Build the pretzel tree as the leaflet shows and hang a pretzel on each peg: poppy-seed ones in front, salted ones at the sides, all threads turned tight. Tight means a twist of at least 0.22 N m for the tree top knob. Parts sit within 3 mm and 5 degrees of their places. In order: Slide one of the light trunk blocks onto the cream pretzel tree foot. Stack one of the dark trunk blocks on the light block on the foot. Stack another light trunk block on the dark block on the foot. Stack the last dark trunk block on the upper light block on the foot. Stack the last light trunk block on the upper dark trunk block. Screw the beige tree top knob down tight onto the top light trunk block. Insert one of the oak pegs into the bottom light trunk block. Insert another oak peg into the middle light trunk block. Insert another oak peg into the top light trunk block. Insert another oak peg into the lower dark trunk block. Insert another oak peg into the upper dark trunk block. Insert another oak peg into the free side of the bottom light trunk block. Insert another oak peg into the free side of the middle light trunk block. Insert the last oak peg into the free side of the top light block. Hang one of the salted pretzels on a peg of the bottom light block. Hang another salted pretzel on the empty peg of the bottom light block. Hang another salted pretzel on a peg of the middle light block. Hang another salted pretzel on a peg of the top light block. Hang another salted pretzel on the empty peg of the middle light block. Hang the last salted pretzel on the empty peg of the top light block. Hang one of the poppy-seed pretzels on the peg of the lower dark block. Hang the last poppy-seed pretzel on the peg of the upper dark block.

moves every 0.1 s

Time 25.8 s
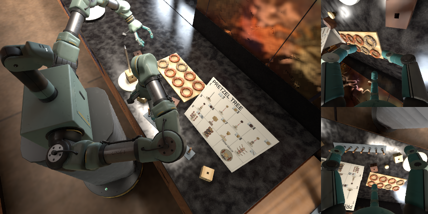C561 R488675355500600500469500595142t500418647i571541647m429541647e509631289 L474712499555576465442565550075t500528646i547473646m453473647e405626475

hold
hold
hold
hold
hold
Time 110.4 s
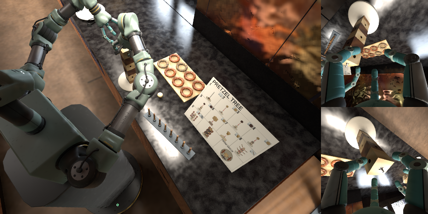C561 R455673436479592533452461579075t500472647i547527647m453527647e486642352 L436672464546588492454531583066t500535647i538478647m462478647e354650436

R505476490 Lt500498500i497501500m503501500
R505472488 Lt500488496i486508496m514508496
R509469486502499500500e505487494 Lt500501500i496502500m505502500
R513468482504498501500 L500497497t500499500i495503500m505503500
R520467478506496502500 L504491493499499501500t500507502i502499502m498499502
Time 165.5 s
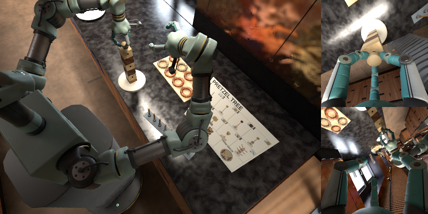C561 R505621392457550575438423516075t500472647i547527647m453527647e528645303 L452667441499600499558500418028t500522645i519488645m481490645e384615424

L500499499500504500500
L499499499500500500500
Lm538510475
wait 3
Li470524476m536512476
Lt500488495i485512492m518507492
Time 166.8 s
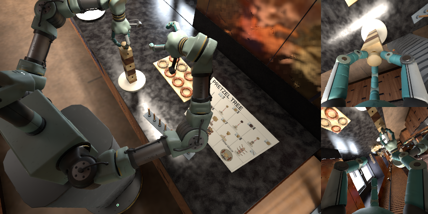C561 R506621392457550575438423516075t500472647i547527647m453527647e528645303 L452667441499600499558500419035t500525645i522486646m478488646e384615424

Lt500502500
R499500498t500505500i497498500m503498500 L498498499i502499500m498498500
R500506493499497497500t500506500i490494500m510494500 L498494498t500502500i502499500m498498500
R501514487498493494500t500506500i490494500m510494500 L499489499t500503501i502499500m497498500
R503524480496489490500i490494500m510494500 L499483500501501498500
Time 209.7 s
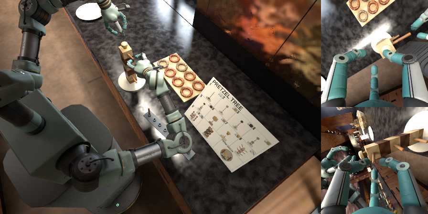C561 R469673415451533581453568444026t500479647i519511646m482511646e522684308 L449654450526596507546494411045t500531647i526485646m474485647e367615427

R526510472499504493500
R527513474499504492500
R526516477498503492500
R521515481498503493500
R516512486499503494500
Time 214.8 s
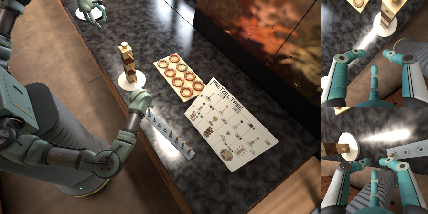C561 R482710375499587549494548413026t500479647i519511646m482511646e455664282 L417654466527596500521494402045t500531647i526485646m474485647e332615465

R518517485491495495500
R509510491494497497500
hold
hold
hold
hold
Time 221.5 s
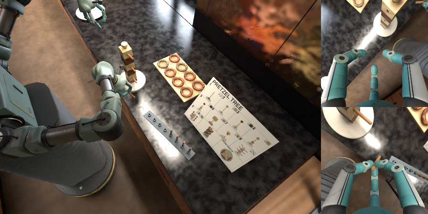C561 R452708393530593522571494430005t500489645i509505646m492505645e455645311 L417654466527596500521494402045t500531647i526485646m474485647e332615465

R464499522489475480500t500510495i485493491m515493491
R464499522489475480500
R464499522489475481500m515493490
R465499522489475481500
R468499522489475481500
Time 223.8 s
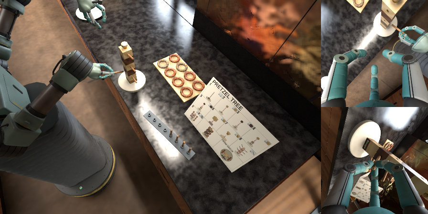C561 R427709426566562543552421533005t500489645i509506645m492505645e423626361 L417654466527596500521494402045t500531647i526485646m474485647e332615465

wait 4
R500498497
hold
hold
R500499498
R500499498
hold
hold
R501499499
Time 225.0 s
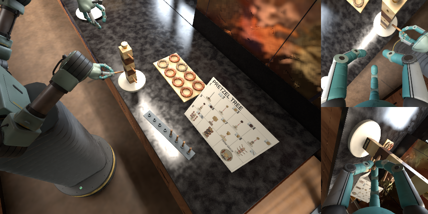C561 R427709425566562543552421533005t500489645i509506645m492505645e423625361 L417654466527596500521494402045t500531647i526485646m474485647e332615465

R502499499500500499500
R503500500501500498500e502506501
R504500501e501507502
R505501501501500498500e503508501
R505501501501501498500
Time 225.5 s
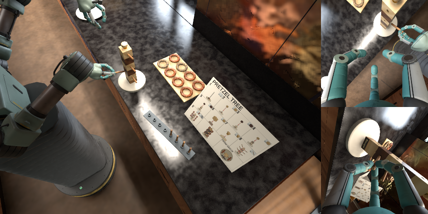C561 R429709426567560543551420532005t500489645i509506645m492505645e424627361 L417654466527596500521494402045t500531647i526485646m474485647e332615465

R505501501
R505501502
R505501502
R505501501i483493490
R505500501
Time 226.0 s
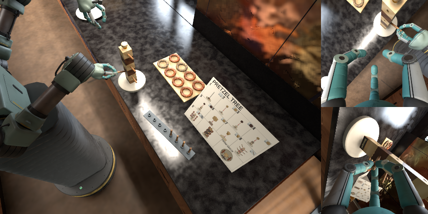C561 R432710427569559543550419531005t500489645i509506645m492505645e424628361 L417654466527596500521494402045t500531647i526485646m474485647e332615465

R505500501
R504501501
R504501501
R504501501
R504500501
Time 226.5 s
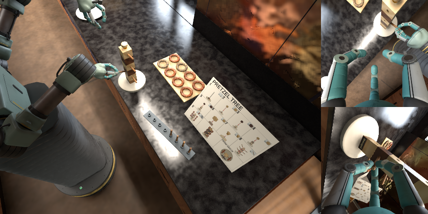C561 R434711429569559543550419531005t500489645i509506646m492505645e425630361 L417654466527596500521494402045t500531647i526485646m474485647e332615465

R503500500
R502499500
R501499500
R499499498
R499499498
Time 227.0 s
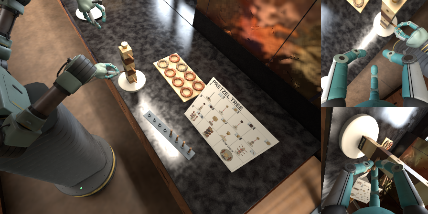C561 R434711429569559543550419531005t500489645i509506645m492505645e425630361 L417654466527596500521494402045t500531647i526485646m474485647e332615465

hold
hold
hold
hold
R500498499t500487500i508505499m492505499
Rt500490497
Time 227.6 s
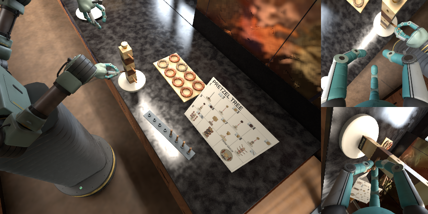C561 R435711429569559543550419531007t500487645i510506645m491506645e425630361 L417654466527596500521494402045t500531647i526485646m474485647e332615465

Rt500490497i508505499m492505499
Rt500492500i511506501m489506501
Rt500496503i507504502m492504502
Ri504502502m495502502
Rt500501502
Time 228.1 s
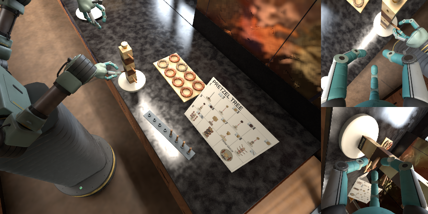C561 R435711429569559543550419531035t500475646i522513646m478513646e425630361 L417654466527596500521494402045t500531647i526485646m474485647e332615465

Ri500499501
hold
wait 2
R495497496m501500501
R492496493
R489494489
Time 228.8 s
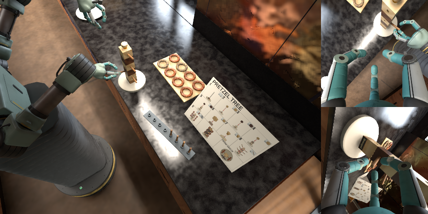C561 R433711428569559543550419531034t500476646i522513647m479513647e425629361 L417654466527596500521494402045t500531647i526485646m474485647e332615465

R490493485501501502500
R495492479501504504500
R504492473502508507500
R516494466502512510500
R527497461502515513500
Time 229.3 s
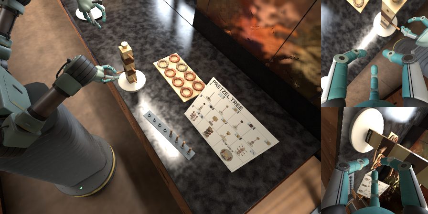C561 R434708417567565537561424524033t500476646i522512647m479513647e429625355 L417654466527596500521494402045t500531647i526485646m474485647e332615465

R540498455503519515500
R548500452503522516500
R554500450503525516500
R555499450502525515500e532512442
R555498449501526514500
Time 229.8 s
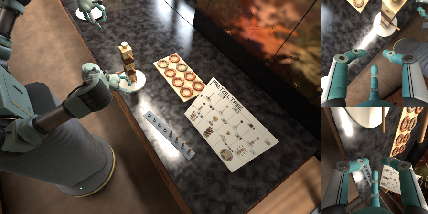C561 R457709395559579517581441495033t500476646i522512647m479513647e445627331 L417654466527596500521494402045t500531647i526485646m474485647e332615465

R555498450501527513500
R555499450501528512500
R555499450500528511500
R554499450499528510500
R554499450498528509500
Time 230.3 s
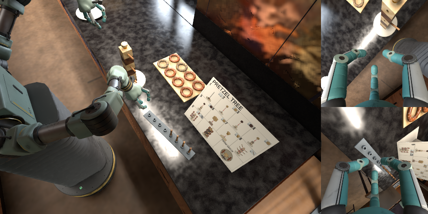C561 R483709372545589494580457458033t500476646i522512647m479513647e452631311 L417654466527596500521494402045t500531647i526485646m474485647e332615465

R554500451498528507500
R553502452497528506500
R551504454496527505500
R548506456496526504500
R542507461496523502500
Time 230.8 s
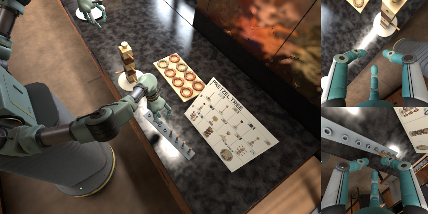C561 R507712351529592473559461430033t500476646i522512647m479513647e454636308 L417654466527596500521494402045t500531647i526485646m474485647e332615465

R535506467496519501500
R527505474496515501500
R520503480497511500500
R511501489498506500500
hold
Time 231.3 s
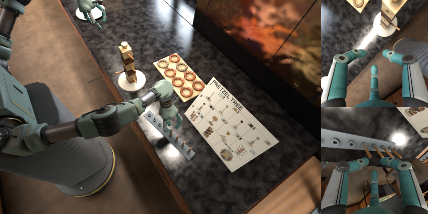C561 R518714341521591463545458421033t500476646i522512647m479513647e454643315 L417654466527596500521494402045t500531647i526485646m474485647e332615465

hold
R498499499500500499500
hold
hold
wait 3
R497499499
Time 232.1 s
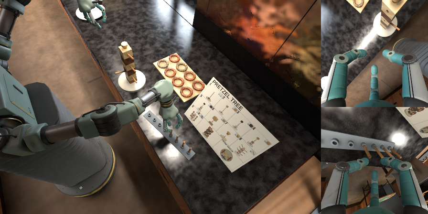C561 R518714341521591463545458421033t500476646i522512647m479513647e454644315 L417654466527596500521494402045t500531647i526485646m474485647e332615465

hold
hold
hold
R498504499
R498511499
R498517499
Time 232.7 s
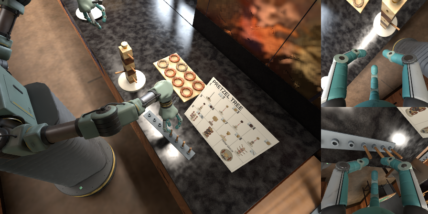C561 R517716341521591463545458421033t500476646i522512647m479513647e454645315 L417654466527596500521494402045t500531647i526485646m474485647e332615465

R498519499500501500500
R498518499
R498516499
R498512498
R498509498
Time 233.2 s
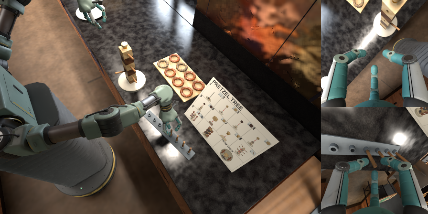C561 R517724341521591463544458421033t500476646i522512647m479513647e454650317 L417654466527596500521494402045t500531647i526485646m474485647e332615465

R498504498
hold
hold
hold
Rt500507501i492496500m508495500
Rt500511501i489494500m511493500
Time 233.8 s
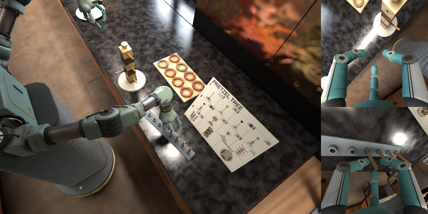C561 R517726341521591463544458421026t500479647i518511647m482511647e454651317 L417654466527596500521494402045t500531647i526485646m474485647e332615465

Rt500511500i489494499
Rt500508497i490494495m511494495
Rt500503499i497498499m503498499
Rt500505498i494496497m507496496
Rt500511495i487493493m513492492
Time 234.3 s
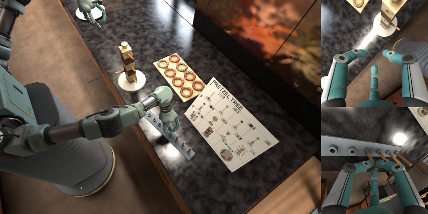C561 R517726341521591463544458421007t500488646i510506646m490506646e454651317 L417654466527596500521494402045t500531647i526485646m474485647e332615465

Rt500516491i480489487m520488486
Rt500514492i482490488m518489488
Rt500513493i484491489m517490489
Rt500512494i485491490m516491490
Rt500511494i485492491
Rm515491490
Ri486492491
Rt500511495m515492491
hold
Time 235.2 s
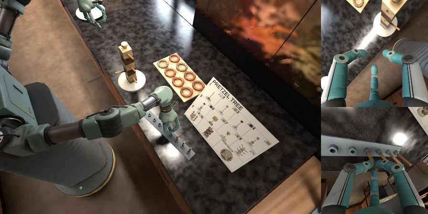C561 R517726341521591463544458421005t500489645i509505645m491505646e454651317 L417654466527596500521494402045t500531647i526485646m474485647e332615465

hold
R498496499t500510495i487493492m514492492
R498493499t500509495i488493493m513492492
R498490499i489494493m512493492
R498487498t500508496i489494494m512493493
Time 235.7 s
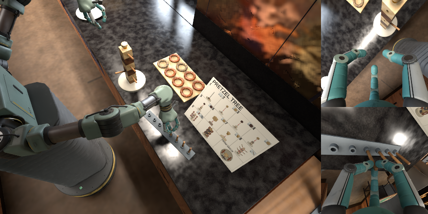C561 R517724341521591463544458421005t500489646i509505645m491505646e454650316 L417654466527596500521494402045t500531647i526485646m474485647e332615465

R498484498m511494493
R498481498
R498480499
R497479500
R493479504502501499500m510494494
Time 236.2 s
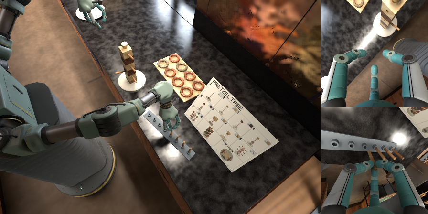C561 R517716341521591463544458421005t500489646i510505646m491505646e454645315 L417654466527596500521494402045t500531647i526485646m474485647e332615465

R487478508504503498500
R479477515508505496500
R472476520510507495500
R463476528514509493500
R456476534517511491500e499486479
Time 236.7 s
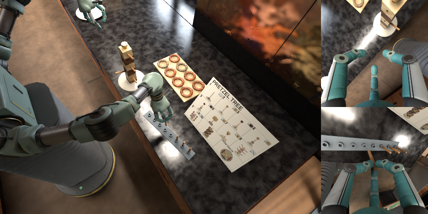C561 R506706351525593475533467411005t500489646i509505646m491505646e454635308 L417654466527596500521494402045t500531647i526485646m474485647e332615465

R450478539519513490500
R447479542520514490500
R446481543520514490500
R446482544520514489500
R445484544520513489500
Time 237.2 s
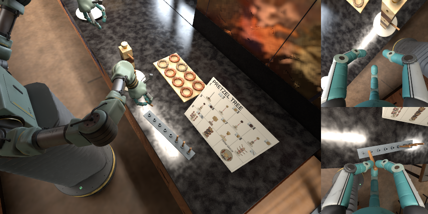C561 R482697371539592498509494401005t500489646i509505646m491505646e453630302 L417654466527596500521494402045t500531647i526485646m474485647e332615465

R445484545521513490500
R444484544521513490500
R445484544520514490500
R445485544520514490500
R446485544520513490500
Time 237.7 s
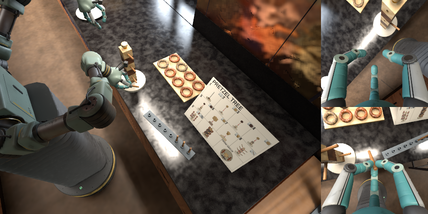C561 R457690392555582516490526404005t500489646i509505646m491505646e450628316 L417654466527596500521494402045t500531647i526485646m474485647e332615465

R446486545520513490500
R448487546520513490500e469481562
R451489546519512491500e458474565
R455490545518511491500t500507496m510495494e450471562
R462493541516509493500e452482555
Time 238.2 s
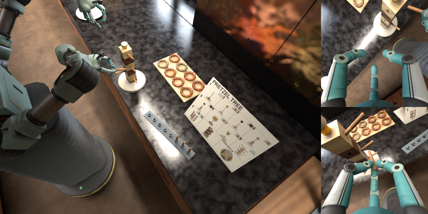C561 R435685414570566527479555419005t500489646i509505646m491505646e434618344 L417654466527596500521494402045t500531647i526485646m474485647e332614465

R470495536513508494500e459493545
R478497528510506495500e470502534
R484498521508505496500t500509495i487494492m512494493
R491498511
Rt500510495m513494493
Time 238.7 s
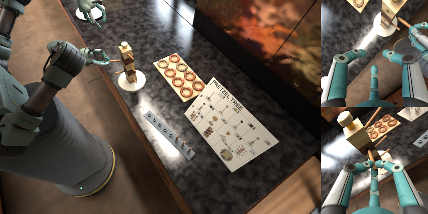C561 R427684425577558529477566429005t500489645i509505645m491505646e420616359 L417654466527596500521494402045t500531647i526485646m474485647e332615465

Ri486493491
Rm514493492
hold
Ri487493492
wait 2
Rm513494493
hold
R501498498
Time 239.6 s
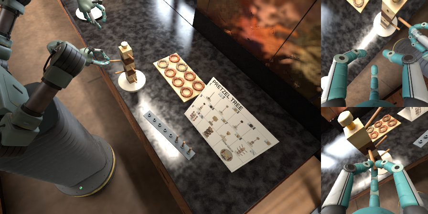C561 R427684425576558529477566429005t500489645i509505645m491505646e420617359 L417654466527596500521494402045t500531647i526485646m474485647e332615465

hold
hold
R500499498
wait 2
R500499498
R501500499501499499500
R502501499502499498500
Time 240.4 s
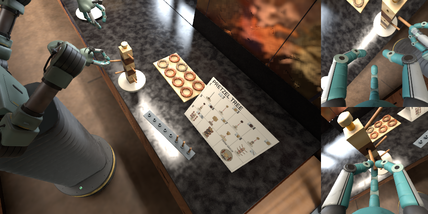C561 R427684425576557529477567429005t500489645i509505645m491505646e420617359 L417654466527596500521494402045t500531647i526485646m474485647e332615465

R503501500503498498500
R504502500503498498500e500500500
R505502501502497498500e499498500
R504501501502498498500
R504500502t500509496i488494493
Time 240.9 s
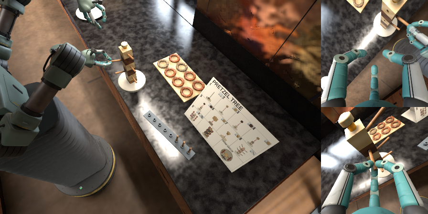C561 R429685426577554534482570431005t500489645i509505645m491505646e420616359 L417654466527596500521494402045t500531647i526485646m474485647e332614465

R505501501
R506502501
R505501501m512495493
R505501502t500508496i489495494m511495494
R504501502t500507496m510496495
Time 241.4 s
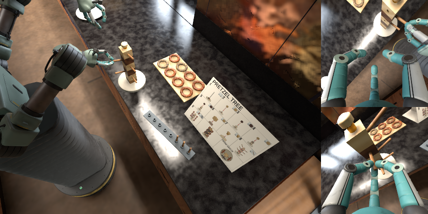C561 R432686428577553534482570431005t500489646i509505645m491505646e421617359 L417654466527596500521494402045t500531647i526485646m474485647e332615465

R504501501i490495494
R504500501
R504500501
R503500500
R502500500i489495493m511495494
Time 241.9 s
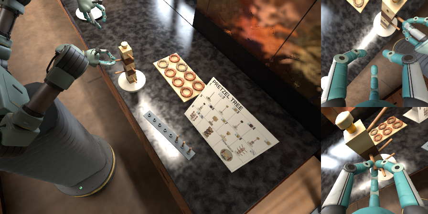C561 R434687429577553534482570431005t500490646i509506645m491506646e422619359 L417654466527596500521494402045t500531647i526485646m474485647e332614465

hold
R502500500t500508496i488494493m512494493
R500499498t500509496i487493493m513494493
hold
hold
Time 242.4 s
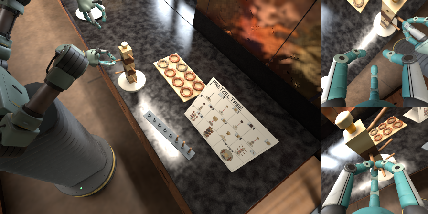C561 R434687429577553534482570431005t500490646i509506645m491506646e422619359 L417654466527596500521494402045t500531647i526485646m474485647e332615465

hold
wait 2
Rt500488498i508505499m492505499
Rt500490497
Rt500489497i508505499m492505499
Rt500490501i510506501m489506501
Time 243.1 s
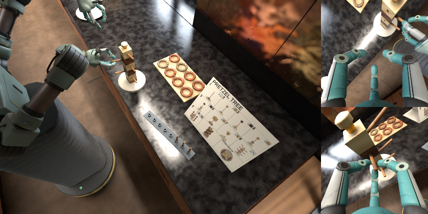C561 R434687429577553534482570431022t500480643i516510644m485510645e422619359 L417654466527596500521494402045t500531647i526485646m474485647e332615465

Rt500495503i507503502m493503502
Ri504502502m496501501
Rt500501502m500500501
Ri499499501
hold
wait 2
